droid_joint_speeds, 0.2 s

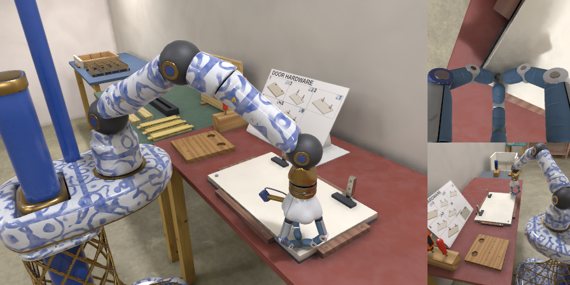R joints 64 54 9 76 -10 50 -53, 354 -482 32, 0 0 -100, 100 2 0, 13, tips 0 -15 133, 13 7 132, -11 6 133. Torso joints 586. Base. Camera -91 -928 610, 42 80 -43, 87 -49 -8

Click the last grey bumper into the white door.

[0.00, -0.02, 0.00, 0.01, 0.00, 0.01, 0.00, 0.89, 0.000, 0.000, 0.000, 0.000, 0.000, 0.000, -0.006, 0.004, 0.000, 0.000, 0.000, 0.000, 0.00]
